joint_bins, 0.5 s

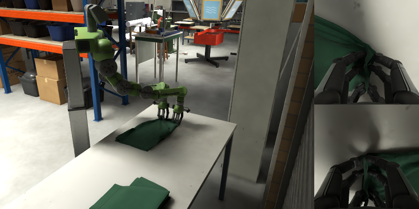R joints -11 33 24 28 144 112 -69, 596 -97 775, -12 -1 -99, -72 -69 9, 1, tips 19 -12 143, 18 5 142, -18 8 143, -18 -8 143. L joints -22 13 23 64 48 -121 -72, 517 -12 777, -1 -12 -99, 72 69 -9, 4, tips 18 12 145, 18 -8 143, -18 -8 144, -18 10 144. Torso joints 702. Base. Camera -63 -1720 1702, 27 87 -41, 96 -29 1

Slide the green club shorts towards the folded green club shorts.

129 121 134 131 126 131 125 0 128 132 126 128 123 124 128 123 124 128 133 124 126 126 130 130 129 127 131 1 128 114 119 128 146 115 128 145 114 128 111 114 128 128 128 128
